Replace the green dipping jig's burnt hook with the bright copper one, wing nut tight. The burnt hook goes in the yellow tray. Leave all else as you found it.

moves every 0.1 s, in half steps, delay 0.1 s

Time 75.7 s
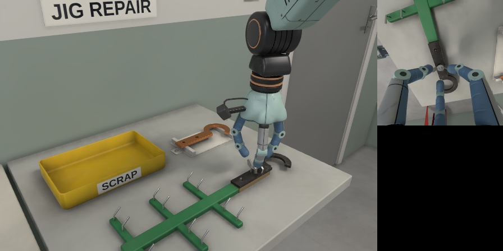C526 R533584390500600500530500595034t500475647i522513647m479513647e553470323

R500500500500602500500
R502500501500602500500
R500500500500604500500
R500500500499602502500
R500500500499602502500
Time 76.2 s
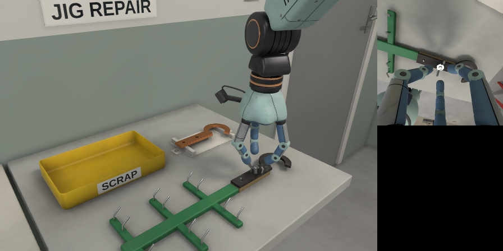C526 R533584390500600500598500520034t500475647i522513647m479513647e553470323

R500500500500602500500
R500500500500598500500
R500500500500578500500
R500500500500548500500
R499500502500524500500
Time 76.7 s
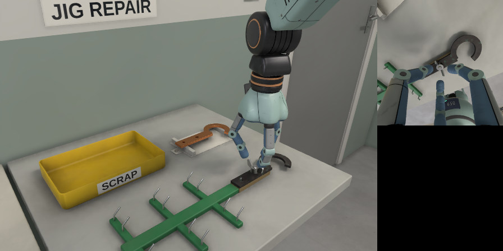C526 R533584390500600500589500455034t500475647i522513647m479513647e553470323

hold
R500500500
hold
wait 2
R500502500500496500500
R499506502500490500500
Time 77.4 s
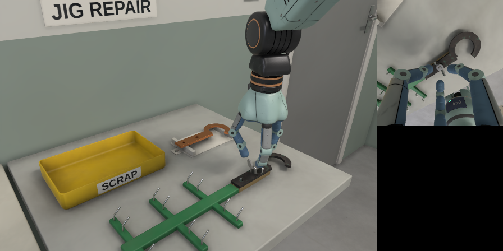C526 R533584390500600500588500453034t500475647i522513647m479513647e553470323

R499516502500488500500
R499524502500490500500
R500526500
R501524498t500505500i495497500m504497500
R500518500
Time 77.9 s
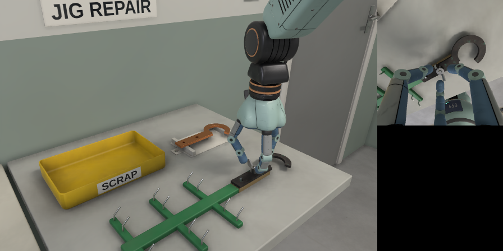C526 R533590390500600500591500459034t500475647i522513647m479513647e552472326

R500510500t500505500i495497500m505497500
R500504500t500505500i495497500m505497500
Rt500505500i496497500m505497500
Rt500503499i496497498m504498498
Rt500505498i492495496m508496496
